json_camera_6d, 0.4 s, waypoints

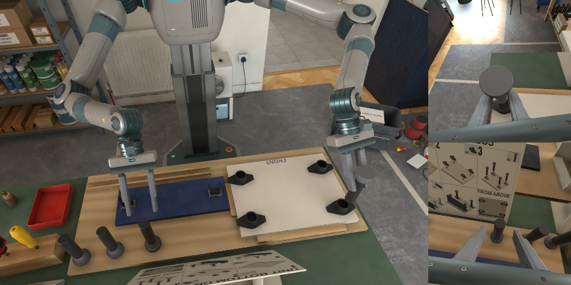R -212 195 811, 13 98 14, -99 14 -8, 64. L 436 129 838, 23 96 15, -95 25 -20, 31. Base. Camera 1749, -3 -69 -73
{"right": {"position": [-0.212, 0.195, 0.811], "rotation": [0.101, 0.123, -0.987, -0.987, 0.140, -0.084], "gripper": 0.064}, "left": {"position": [0.436, 0.129, 0.838], "rotation": [0.230, 0.095, -0.969, -0.947, 0.253, -0.200], "gripper": 0.031}, "base": [0.000, 0.000, 0.000]}

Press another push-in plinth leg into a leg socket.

{"right": {"position": [-0.209, 0.212, 0.813], "rotation": [0.105, 0.131, -0.986, -0.987, 0.137, -0.087], "gripper": 0.064}, "left": {"position": [0.435, 0.135, 0.851], "rotation": [0.230, 0.095, -0.968, -0.947, 0.252, -0.200], "gripper": 0.000}, "base": [0.000, 0.000, 0.000]}
